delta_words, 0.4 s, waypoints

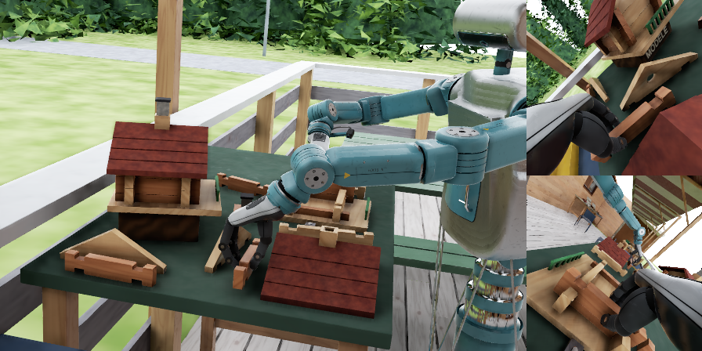R 183 439 1573, -2 97 -24, -20 -24 -95, 15, tips 16 30 124, 21 60 125, 4 60 125. L 4 452 1037, 0 100 -1, 98 0 -19, 13, tips 15 -33 124, 21 -61 125, 4 -62 125. Base. Camera 497, 2 27 96, 100 -8 0

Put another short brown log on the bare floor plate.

R right 1 up 17 away 2 tipaway 0 open 7t500496500i500504500m500503500 L right 8 up 79 away 22 tipaway 1 cw 5 close 13t501487496i499509497m500505498 B500500500
